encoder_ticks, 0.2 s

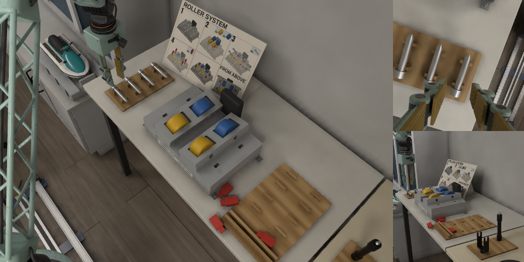R joints -43 43 96 1 42 121, 620 559 114, -2 0 -100, -98 -19 2, 46. Torso joints 161. Camera 230 -343 1092, 39 41 -82, 75 -66 2
1559,2535,3141,2065,2526,3422,46,161

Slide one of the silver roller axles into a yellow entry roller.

1538,2560,3126,2057,2504,3541,46,161
